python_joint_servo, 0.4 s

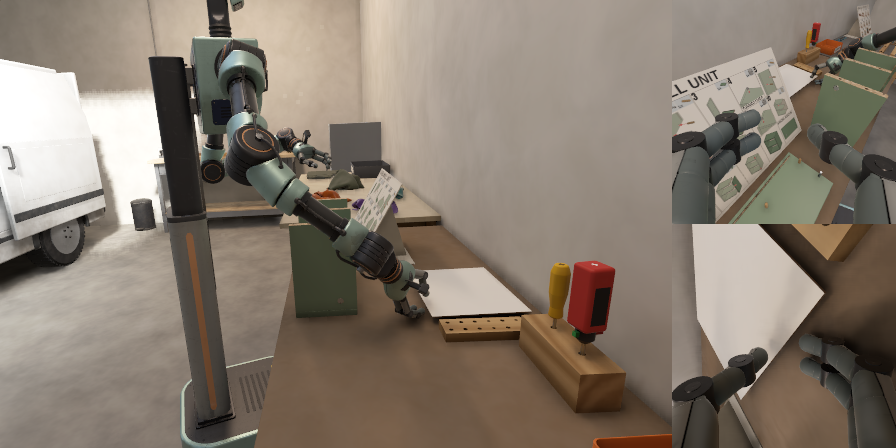R joints -18 49 58 125 -38 84, 388 -566 33, 67 25 -70, -66 -24 -71, 28, tips 0 -23 146, 12 21 147, -12 22 146. L joints -19 11 133 70 -77 32, 364 55 310, 29 -88 -38, -95 -31 0, 41, tips 0 30 145, 12 -29 147, -12 -29 147. Torso joints 818. Base. Camera -97 -1304 458, 34 91 -25, 93 -36 -4
right.servo_j([-0.322, 0.853, 1.014, 2.183, -0.669, 1.466])
right.gripper.move(0.028)
right.move_thumb(0.000, -0.023, 0.146)
right.move_index(0.012, 0.021, 0.147)
right.move_middle(-0.012, 0.022, 0.146)
left.servo_j([-0.328, 0.192, 2.321, 1.220, -1.343, 0.566])
left.gripper.move(0.041)
left.move_thumb(0.000, 0.030, 0.145)
left.move_index(0.012, -0.029, 0.147)
left.move_middle(-0.012, -0.029, 0.147)
torso.move(0.818)
base.move(0.000, 0.000, 0.000)

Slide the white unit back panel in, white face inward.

right.servo_j([-0.277, 0.832, 0.996, 2.120, -0.675, 1.499])
right.move_index(0.012, 0.022, 0.147)
left.servo_j([-0.327, 0.192, 2.320, 1.220, -1.343, 0.566])
left.move_index(0.012, -0.028, 0.147)
